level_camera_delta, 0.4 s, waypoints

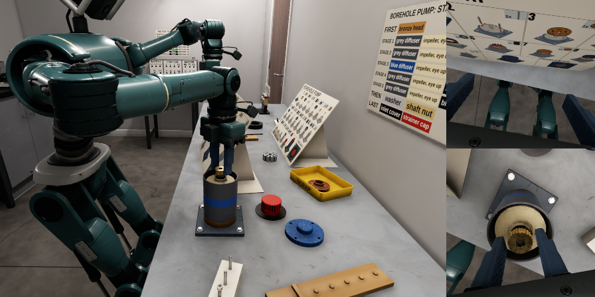R -1 291 610, -1 100 0, 67 0 -74, 36. L -33 176 951, 0 100 0, 1 0 -100, 110. Base. Camera 457, 1 37 93, 100 -1 0

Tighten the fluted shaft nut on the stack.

R500500500500501500487 L500500500 B500500500
